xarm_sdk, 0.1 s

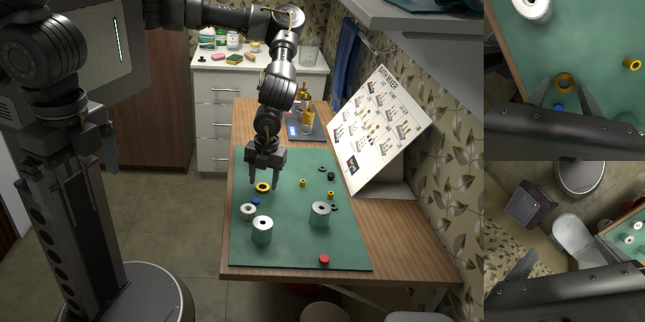R 350 -260 1210, 0 0 -100, 0 100 0, 110. L 459 230 917, 0 0 -100, 100 9 0, 56. Base. Camera 740 -531 1561, -34 74 -58, 90 44 4
right.set_servo_cartesian([350.5, -259.7, 1210.2, 180.0, 0.0, 180.0])
right.set_gripper_position(850)
left.set_servo_cartesian([459.0, 229.8, 916.9, 179.7, -0.2, 95.0])
left.set_gripper_position(430)
base.move(0.0, 0.0, 0.0)

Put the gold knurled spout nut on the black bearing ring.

right.set_servo_cartesian([350.4, -259.8, 1210.1, 180.0, 0.0, 180.0])
left.set_servo_cartesian([459.2, 229.8, 905.7, 179.7, -0.1, 95.0])
